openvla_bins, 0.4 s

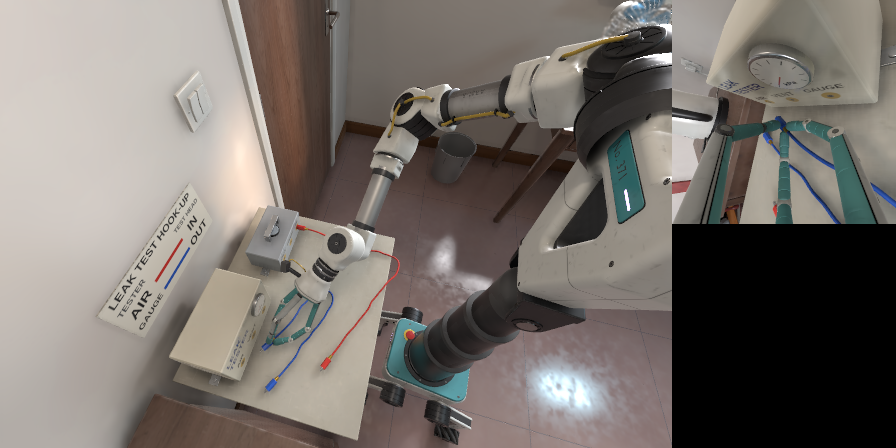R -153 280 746, -59 80 14, 39 12 91, 8, tips 0 -13 200, 8 6 200, -8 5 200. Camera 828, 1 -54 -84

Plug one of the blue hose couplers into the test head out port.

140 92 136 128 153 167 11 128 128 128 128 128 128 128 128 128
